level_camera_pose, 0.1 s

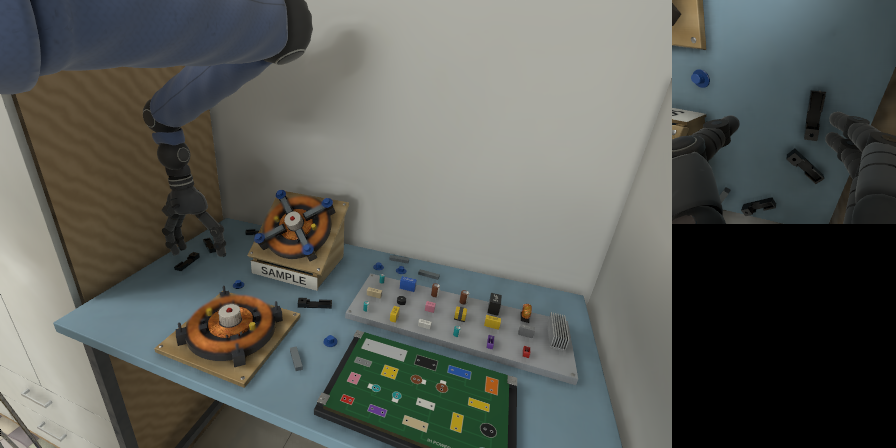R -372 526 926, 11 99 -4, -94 11 32, 119, tips 0 -71 177, 15 70 178, -15 70 178. Base. Camera 583, 1 44 90, 100 -1 0
R407632481511599496406511532119t500500500i500500500m500500500 B500500500

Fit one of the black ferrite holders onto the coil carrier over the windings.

R406632482510599497406510532095t500512500i500488500m500489500
